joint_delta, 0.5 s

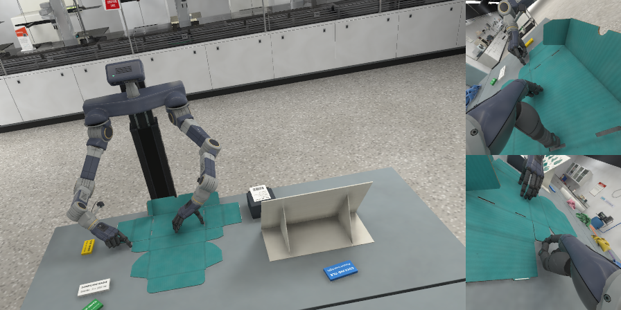R joints 33 50 -41 58 69 -70 -57, 624 -195 799, 11 14 -98, 57 80 17, 0, tips 33 78 95, 27 105 123, 5 40 64, -10 38 59, -22 37 54. L joints 18 70 -60 31 94 -83 -87, 617 128 814, 3 -4 -100, 3 100 -4, 96, tips 15 13 122, 21 -106 124, 4 -106 125, -13 -107 122, -28 -104 102. Torso joints 503. Base. Camera 2021 160 1932, -86 13 -50, 23 96 -14

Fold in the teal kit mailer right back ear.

R504475517504527517463500t500500501i506516493m500500501r500499500l500500500 L479492489465489512491500t502495501m497497502 T498 B500500500
